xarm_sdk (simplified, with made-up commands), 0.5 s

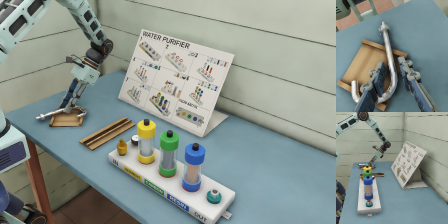R 382 154 871, -64 10 -77, 16 99 0, 29. Base. Camera -163 -768 1471, 68 52 -52, 63 -78 4
arm.set_servo_cartesian([381.5, 153.7, 871.4, 179.9, -40.1, 171.1])
arm.set_gripper_position(178)
base.move(0.0, 0.0, 0.0)

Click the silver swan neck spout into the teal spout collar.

arm.set_servo_cartesian([382.0, 153.5, 870.9, 179.9, -39.9, 171.1])
arm.set_gripper_position(0)
base.move(0.2, 0.0, 0.0)
